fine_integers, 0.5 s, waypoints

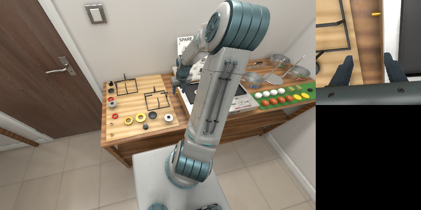R 481 -122 130, 0 0 -100, -2 -100 0, 52. Base. Head -14 54. Camera -6 133 728, 57 -14 -81, -24 -97 0
48108,-12228,13014,-31373,294,-13,5224,0,0,0,-2373,9483

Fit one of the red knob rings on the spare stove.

47676,8006,11691,-31336,276,7,5224,-2,0,0,-2371,9483
